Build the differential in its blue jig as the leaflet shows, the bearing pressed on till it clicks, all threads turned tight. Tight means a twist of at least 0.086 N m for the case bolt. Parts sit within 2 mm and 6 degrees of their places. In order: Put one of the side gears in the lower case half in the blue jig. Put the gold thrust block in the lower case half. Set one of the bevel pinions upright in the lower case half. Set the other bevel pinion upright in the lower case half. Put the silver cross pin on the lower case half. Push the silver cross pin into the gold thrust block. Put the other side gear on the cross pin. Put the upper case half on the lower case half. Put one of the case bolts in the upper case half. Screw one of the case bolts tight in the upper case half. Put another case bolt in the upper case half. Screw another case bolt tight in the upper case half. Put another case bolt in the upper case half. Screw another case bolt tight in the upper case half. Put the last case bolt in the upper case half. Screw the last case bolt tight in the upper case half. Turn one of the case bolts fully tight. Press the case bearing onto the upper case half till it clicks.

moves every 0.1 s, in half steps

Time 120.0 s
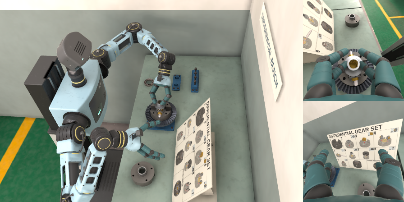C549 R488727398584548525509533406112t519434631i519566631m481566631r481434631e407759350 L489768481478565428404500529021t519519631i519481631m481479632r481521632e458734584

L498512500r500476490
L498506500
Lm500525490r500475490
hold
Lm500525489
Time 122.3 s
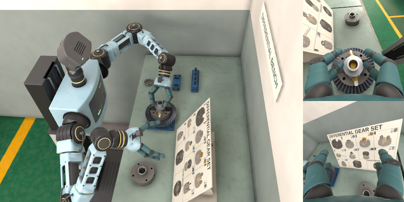C549 R488727398584548525509533406112t519434631i519566631m481566631r481434631e407759350 L489769481478566428404500530049t519533631i519467631m481468631r481532631e458735584

L498482500
L498466500
L498452500
L498444500
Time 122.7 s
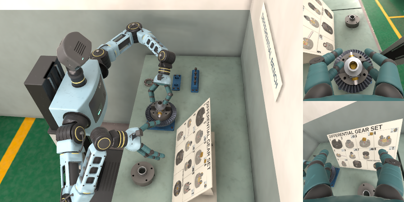C549 R488727398584548525509533406112t519434631i519566631m481566631r481434631e407759350 L489764481478566428404500530049t519533631i519467631m481467631r481532631e458734584

L498446500
L498456500
L498468500
hold
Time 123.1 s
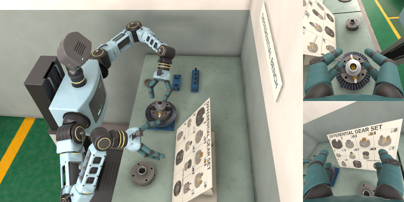C549 R488727398584548525509533406112t519434631i519566631m481566631r481434631e407759350 L489758481478566428404500530049t519533631i519467631m481467631r481532631e459732583

hold
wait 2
L498498502
R498492500 L498492502e498484500
R498480500e500478500 L498478502e498474500
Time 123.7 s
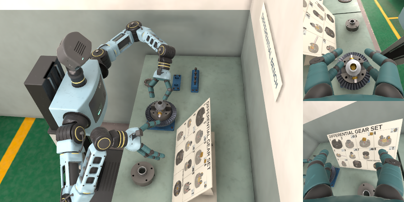C549 R488727398584548525509533406112t519434631i519566631m481566631r481434631e407759349 L489757481478566428405500530049t519533631i519467631m481467631r481532631e459731583

R498462500e500462500 L498460500e500458500
R498444500e500444498 L498444500e502448500
R498432502e501432496 L496434501e502442498
R498430502e501428496 L498432500e502440500
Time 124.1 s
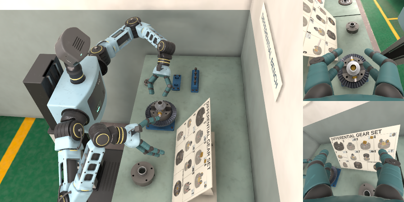C549 R488720398584548525509533406112t519434631i519566631m481566631r481434631e407751349 L489749481478566428404500530049t519533631i519467631m481467631r481532631e459724583

R498434500e502432498 L498434500e502438500
R498440500e500440500 L498438500e500440500
R496440501e500442500 L498440500e500442500
R496442501e500444500 L498442500e500444500
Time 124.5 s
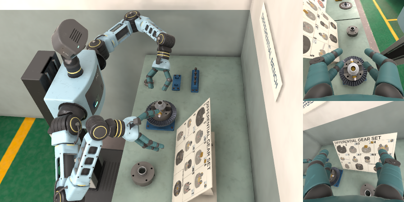C549 R488710398584548525509533406112t519434631i519566631m481566631r481434631e407741349 L489739481478566428404500530049t519533631i519467631m481467631r481532631e459714583

R496442501e500444500 L498444502e500446500
R498444500e500446500 L498446502e500446500
R498452500e499454504 L498452502e500448500
R498466500e499468506 L498466500e500456500
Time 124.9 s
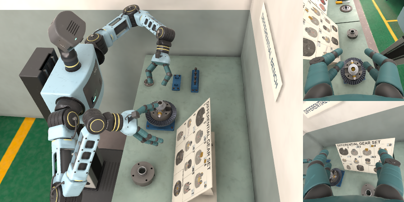C549 R488701398584548525509533406112t519434631i519566631m481566631r481434631e407733349 L489731481478566428404500530049t519533631i519467631m481467631r481532631e459705583

hold
hold
hold
hold
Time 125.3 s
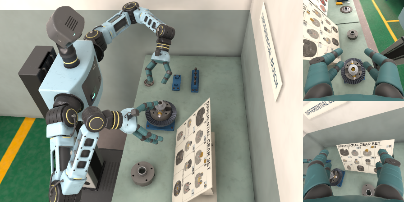C549 R488699398584548525509533406112t519434631i519566631m481566631r481434631e407731350 L489729481478566428404500530049t519533631i519467631m481467631r481532631e459702583

R494496501498494502500 L499494508500492500500
R490496501495488505500 L505492520500484500500
R482504502489474512500 L514492543500466500500
R474518501484462516500 L523496570502448500500
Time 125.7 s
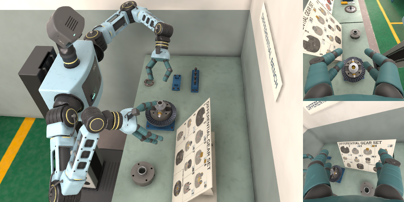C549 R487699398580552530516531406112t519434631i519566631m481566631r481434631e407730349 L491728485486566426402500519049t519533631i519467631m481467631r481532631e455702586

R462548501475444522500 L536504600504428499500
R452578500469432524500 L547514625504414499500
R446610503465426523500 L553526640504404499500
R446634503462426521500 L558538648504400501500
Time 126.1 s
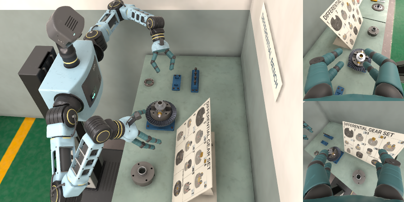C549 R480712398560566545545519413112t519434631i519566631m481566631r481434631e406735351 L500730504520567429404500473050t519533631i519467631m481467631r481532631e437704595

R450650503464432517500e453558526 L561548651504398501500
R452658502465438513500e439550526 L560558649504400503500
R456662502469446510500 L557568642504404501500
R460662501473452508500 L552576630504412501500
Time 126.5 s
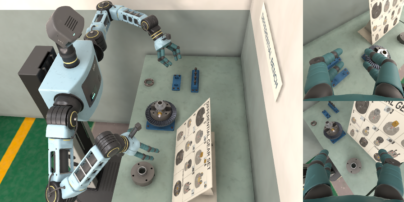C549 R472737399539578549571508430112t519434631i519566631m481566631r481434631e398745356 L510740527552569450431499428050t519533631i519467631m481467631r481533631e421707599

R466664503474460505500 L543578607504426501500
R470664502478466503500 L533574584504440501500
R476658501480472503500e447522529 L524560557502458502500e498508500
R478648501484476502500e440520532 L515544536502472500500
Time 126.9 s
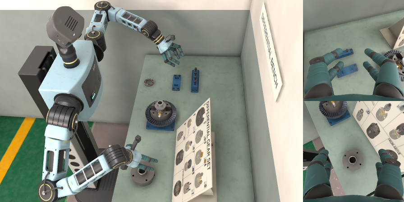C549 R468763399528584546583503444112t519434631i519566631m481566631r481434631e387752362 L516751541564570469457499410050t519533631i519467631m481467631r481533631e417707599

R482628500488482500500 L507526519
R486604500492486499500
R490576499494492499500
R492550499494494501500
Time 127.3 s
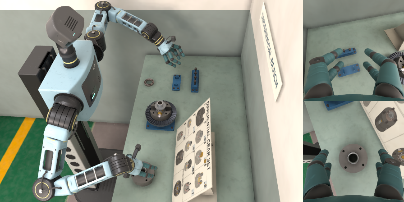C549 R466780399525586544587501450112t519434631i519566631m481566631r481434631e380753366 L517754542566570472461500408050t519533631i519467631m481467631r481533631e417707599

R494528501
hold
R498504500500500500500
hold
hold
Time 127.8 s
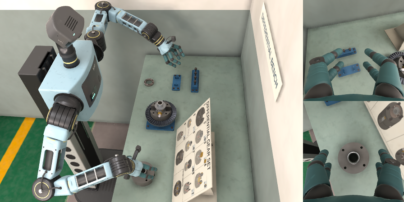C549 R466782399524587544587500451112t519434631i519566631m481566631r481434631e379753367 L517754542566570472461500408050t519533631i519467631m481467631r481533631e417707599

hold
hold
hold
hold
R496498499
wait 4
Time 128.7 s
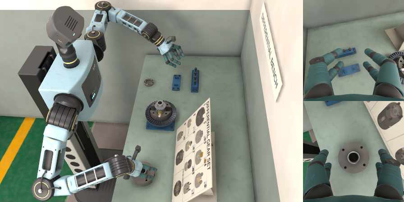C549 R466782399524587544587500451112t519434631i519566631m481566631r481434631e379753367 L517754542566570472461500408050t519533631i519467631m481467631r481533631e417707599

R498512502
R498528502
R501550504
R501566504500498498500e490512517
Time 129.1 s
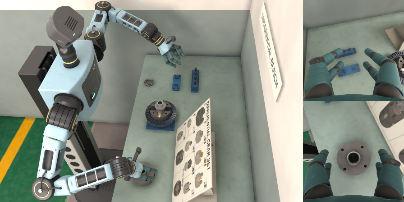C549 R466787400524587544587500451112t519434631i519566631m481566631r481434631e378754367 L517754542565570472461500408050t519533631i519467631m481467631r481533631e417707599

R499570504e490514519
R498564502
R498550500
R498538500t500506500i500494500m500494500r500506500
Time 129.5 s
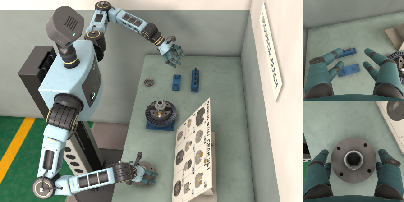C549 R466797400524586544588500452112t519434631i519566631m481566631r481434631e377756370 L517754542565570472461500408050t519533631i519467631m481467631r481533631e417707599

R498522500t500512500i500488500m500488500r500512500
Rt500512500
Rt500504501i500496501m500497501r500503501
Rt500513504i500476505m500477505r500519504
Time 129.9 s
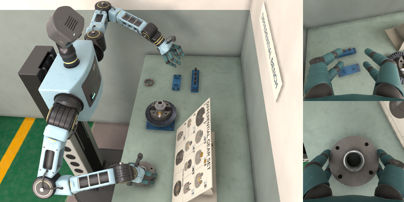C549 R466799400524586544588500452104t519441631i519561630m481560631r481442631e377756370 L517754542566570472461500408050t519533631i519467631m481467631r481533631e417707599

Rt500528504i500454502m500455502r500541502
R498502498t500537502i500443497m500443497r500553497
Ri500443496
Rt499535501r500551496
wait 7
R498492500
R498476500
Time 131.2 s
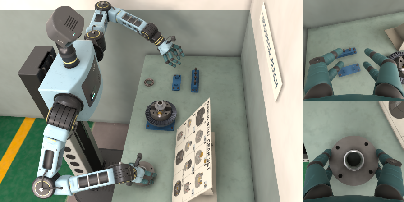C549 R466798400525586544588499452100t520443632i519559632m481558632r481445633e377756370 L517754542566570472461500408050t519533631i519467631m481467631r481533631e417707599

R501444506
R502406516500498500500e524492481
R508374541500494500500e549492473 L496498501500500500500
R513350565500492500500e579494469
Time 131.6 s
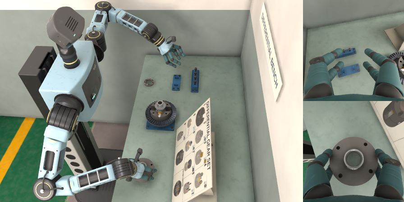C549 R467788402524587544588500452098t520444632i519558632m481558633r481445633e379755368 L517754542565570472461500408050t519533631i519467631m481467631r481533631e417707599

R523356596500488500500e613498473
R532370619500488498500e641504485 Le502506500
R537394640500486500500i501444495m501444495r501550496e663516509
R540412652502486498500e672514534
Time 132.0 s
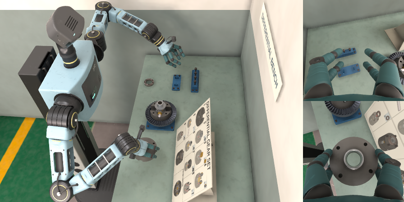C549 R472769419521587545591500458098t520444632i519558632m481558633r481445633e399756365 L517754542565571472461500408050t519533631i519467631m481467631r481533631e417707599

R542430662502486498500e676502547
R543444668502486498500
R543458670502486498500i501444495m501445495r501550496
R543468672502486498500i501444495m501445495r501550496 L496498501
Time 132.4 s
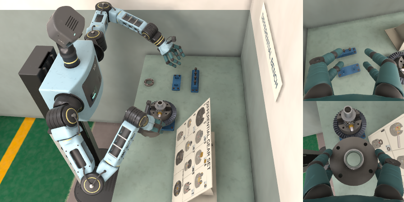C549 R480761445517587546593501464098t520444632i519558632m481558633r481445633e426756375 L517754542565571472461500408050t519533631i519467631m481467631r481533631e417708599

R543480668502486498500i500445495r500552495e615494620
R540488660502486498500e595490620
R533496641502488498500e571490606
R528500615501490496500e550488586
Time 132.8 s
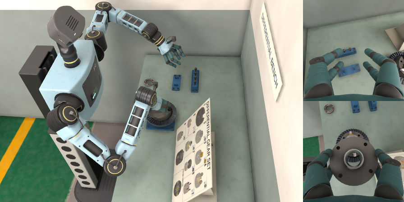C549 R487760470513587547596501471098t520444632i519558632m481558633r481445633e442755393 L517754543565570472461500408050t519533631i519467631m481467631r481533631e417708599

R519506582e530492561
R511510555
R504514530502498498500
R500518514
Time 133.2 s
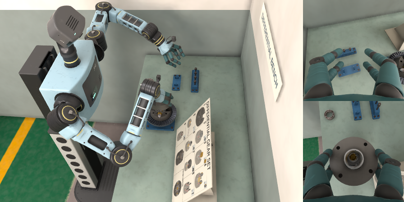C549 R490763482513587547597500474098t520444632i519558632m481558633r481445633e446755401 L517754542565570472461500408050t519533631i519467631m481467631r481533631e417708599

R499514504
R498510498
hold
hold
